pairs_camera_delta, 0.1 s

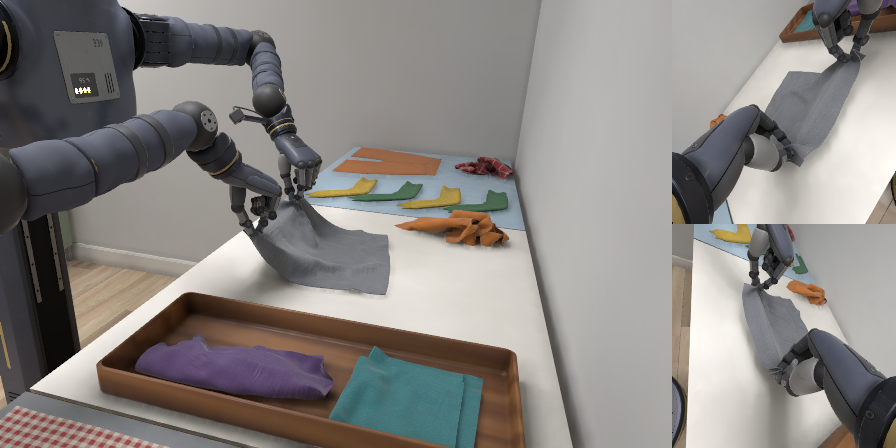R -142 9 875, -3 92 38, 81 -20 55, 0, tips 15 39 123, 16 54 124, 7 45 63, -10 43 56, -22 42 51. L -87 -54 1056, -4 95 30, -73 -23 64, 0, tips 16 -39 124, 16 -53 124, 7 -45 62, -10 -43 56, -22 -42 51. Base. Camera 401, 4 -94 -34

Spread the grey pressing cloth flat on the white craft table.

R: position x=-22 y=+9 z=+10 rotation rx=-0.7 ry=-0.4 rz=+1.1 thumb thumb_x=+2 thumb_y=+13 thumb_z=-5 index index_x=+2 index_y=-12 index_z=-5 middle middle_x=+0 middle_y=-1 middle_z=+1 ring ring_x=-1 ring_y=+0 ring_z=+0 little little_x=+0 little_y=+0 little_z=+0 | L: position x=-22 y=+8 z=+9 rotation rx=+1.0 ry=-0.2 rz=+0.9 thumb thumb_x=+1 thumb_y=-15 thumb_z=-5 index index_x=+2 index_y=+14 index_z=-6 middle middle_x=+0 middle_y=+1 middle_z=+1 ring ring_x=+0 ring_y=+0 ring_z=+0 little little_x=+0 little_y=+0 little_z=+0 | base forward=+0 left=+0 turn_left=+0.0
